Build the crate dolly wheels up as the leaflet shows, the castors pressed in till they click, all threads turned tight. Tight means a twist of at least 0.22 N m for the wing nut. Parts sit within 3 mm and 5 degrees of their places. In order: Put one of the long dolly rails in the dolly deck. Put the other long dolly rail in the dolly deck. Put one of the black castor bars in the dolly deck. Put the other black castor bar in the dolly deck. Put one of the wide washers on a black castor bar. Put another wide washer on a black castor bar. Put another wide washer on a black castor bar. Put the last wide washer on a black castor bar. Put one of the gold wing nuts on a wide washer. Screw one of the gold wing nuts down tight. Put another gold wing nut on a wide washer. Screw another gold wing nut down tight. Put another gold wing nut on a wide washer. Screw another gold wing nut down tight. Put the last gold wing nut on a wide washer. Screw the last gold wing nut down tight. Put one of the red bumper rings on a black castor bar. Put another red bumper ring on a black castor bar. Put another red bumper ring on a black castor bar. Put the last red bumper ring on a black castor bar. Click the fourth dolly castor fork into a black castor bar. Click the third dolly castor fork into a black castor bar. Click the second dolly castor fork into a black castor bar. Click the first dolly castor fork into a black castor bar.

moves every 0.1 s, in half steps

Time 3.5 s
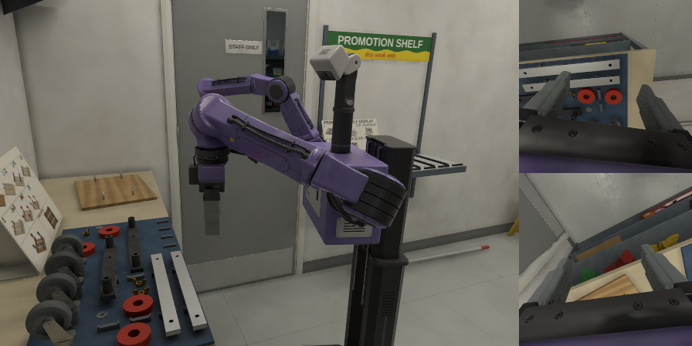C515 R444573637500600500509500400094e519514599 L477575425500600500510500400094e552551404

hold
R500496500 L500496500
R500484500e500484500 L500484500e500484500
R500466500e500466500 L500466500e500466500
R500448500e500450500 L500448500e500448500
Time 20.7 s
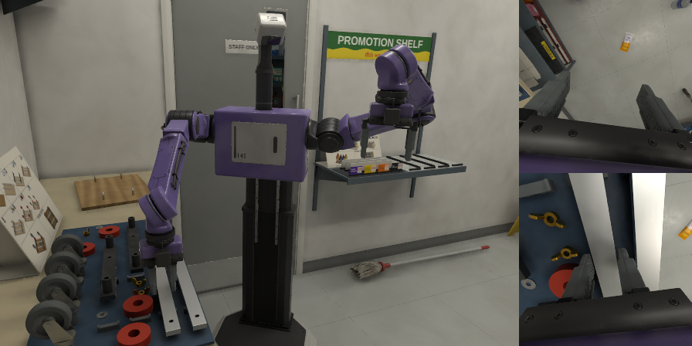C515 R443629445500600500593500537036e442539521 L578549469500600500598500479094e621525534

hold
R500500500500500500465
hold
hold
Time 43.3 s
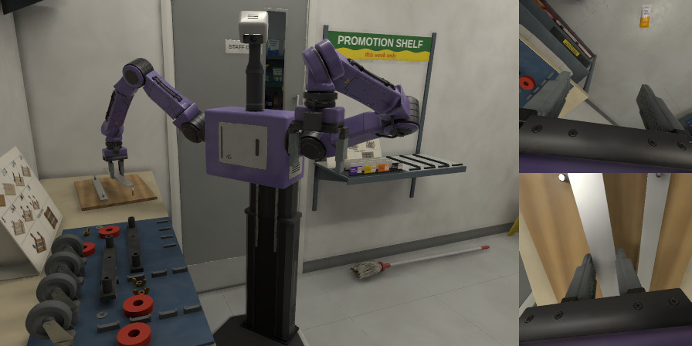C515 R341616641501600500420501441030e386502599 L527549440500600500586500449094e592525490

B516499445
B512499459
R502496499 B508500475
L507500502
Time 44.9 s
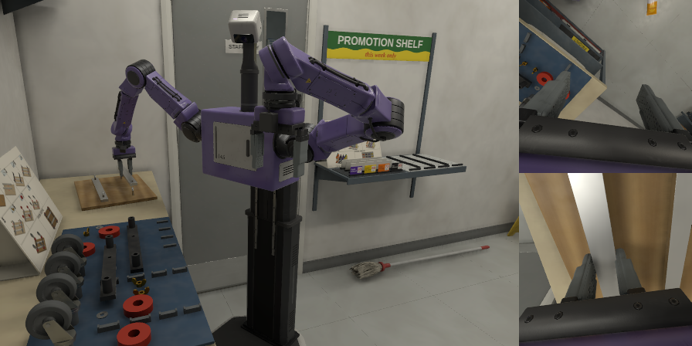C515 R344618652501600500414501449030e384503609 L510549434500600500580500440094e577525474

hold
hold
hold
hold
R498508501
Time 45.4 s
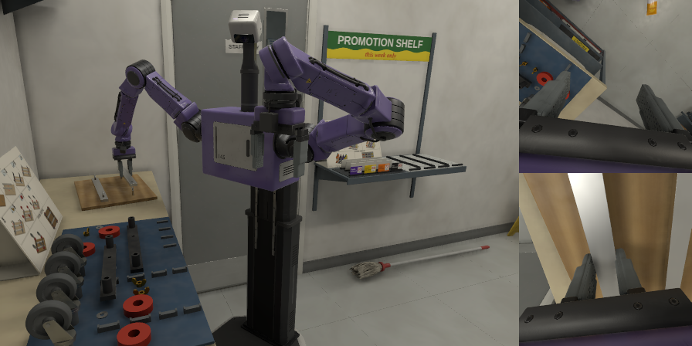C515 R344618652501600500414501449030e384503609 L510549434500600500580500440094e577525474

R500516503
R500520503
R501520502
R500516500
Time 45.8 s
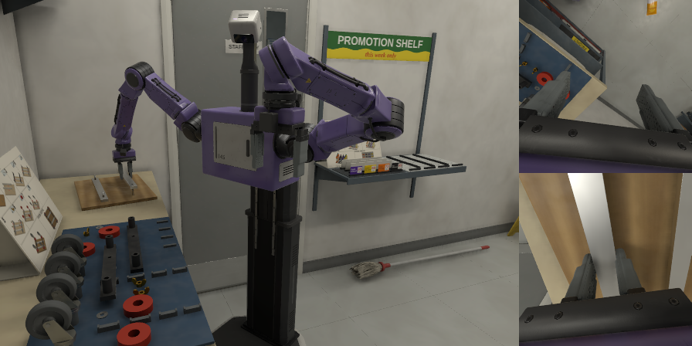C515 R344622653501600500414501449030e383505611 L510549434500600500580500440094e577525474

R500514500
hold
hold
hold
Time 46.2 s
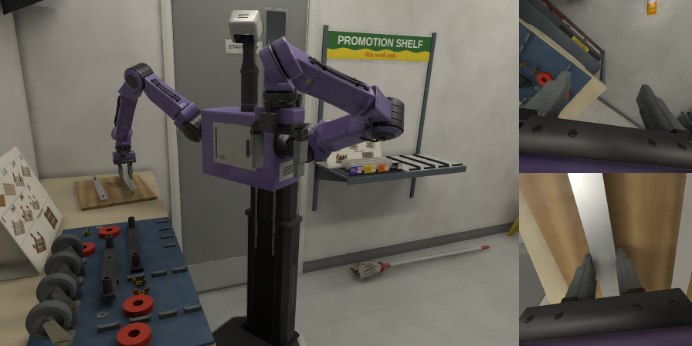C515 R344624653501600500414501449030e382506612 L510549434500600500580500440094e577525474

hold
R502498499
hold
R503502500
R501508502
R501512502
R500510500
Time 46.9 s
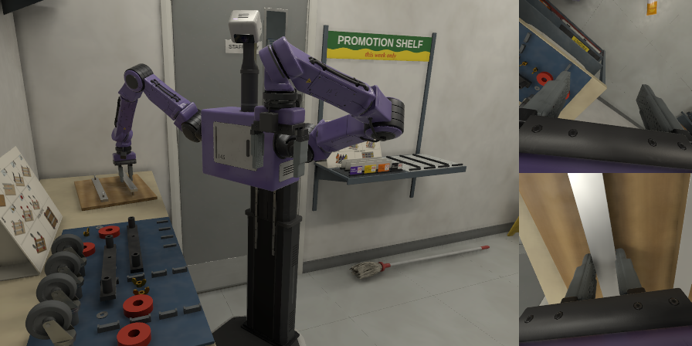C515 R344625653501600500414501449030e382506612 L510549434500600500580500440094e577525474

R502508499
R502508499
hold
hold
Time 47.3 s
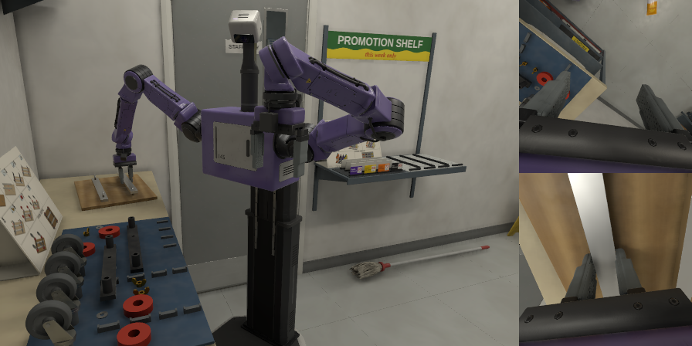C515 R344627653501600500414501449030e381507613 L510549434500600500580500440094e577525474

hold
R500498500
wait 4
R501498502
hold
hold
R501506502
R501514502
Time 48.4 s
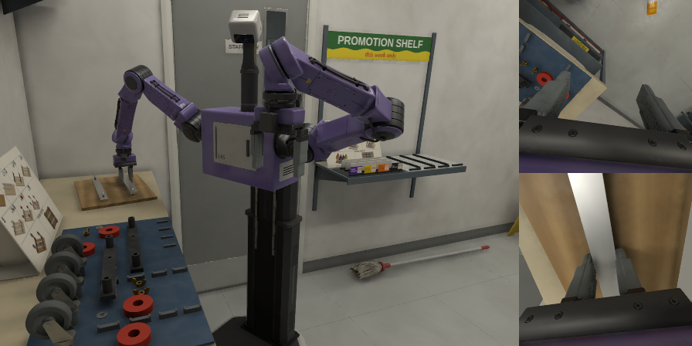C515 R344627653500600500414500449030e381508613 L510549434500600500580500440094e577525474

R503520500
R503520500
R503516500
R503510500
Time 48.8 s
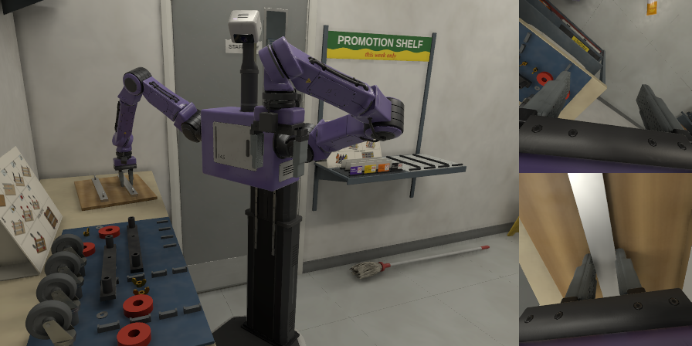C515 R344630653500600500414500449030e380510614 L510549434500600500580500440094e577525474

hold
R502502499500500500514
hold
hold
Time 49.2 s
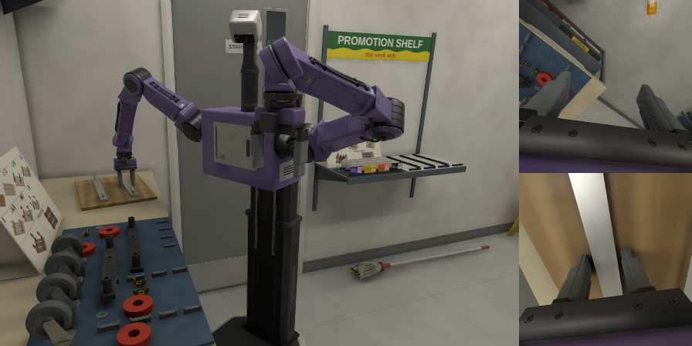C515 R344631653500600500414500449044e379510615 L510549434500600500580500440094e577525474

hold
R500498500
R500484500
R502468499
R500448484500502500500
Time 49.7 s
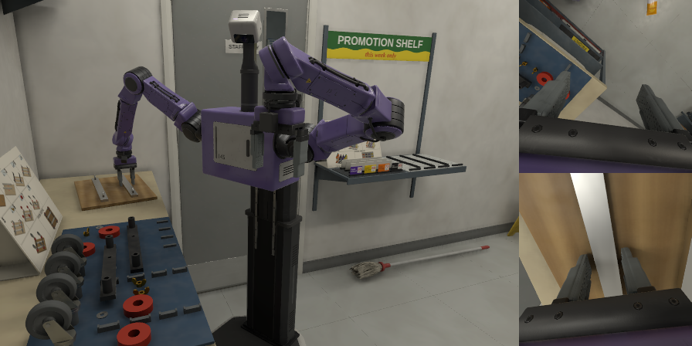C515 R344628653500600500414500449044e380509614 L510549434500600500580500440094e577525474

R501436466
R500432433
R500436402500502500506
R501448371500502500500
